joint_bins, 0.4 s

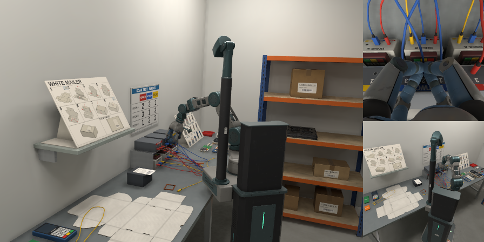R joints 18 -50 32 85 -10 43 -58, 643 268 160, 22 29 -93, -17 95 26, 4, tips 0 -8 155, 8 0 155, 0 15 158, -15 0 158. Torso joints 583. Base. Camera -1409 734 731, 95 -25 -20, -25 -97 3

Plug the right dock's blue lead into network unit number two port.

127 129 129 127 128 128 128 40 128 92 151 175 128 166 128 175 168 81 128 168 128 128 128 128
